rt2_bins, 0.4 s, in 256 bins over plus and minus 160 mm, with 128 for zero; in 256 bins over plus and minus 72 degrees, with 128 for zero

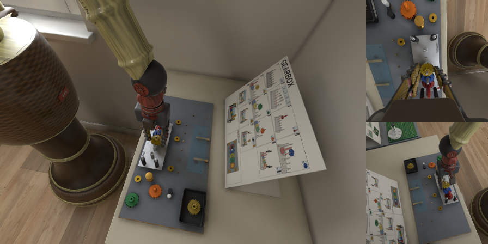R 574 -120 63, -1 1 -100, -99 12 1, 42. Base. Camera 661 -419 606, 0 57 -82, 99 8 6

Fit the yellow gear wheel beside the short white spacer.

0 128 132 127 128 128 128 189 128 128 128
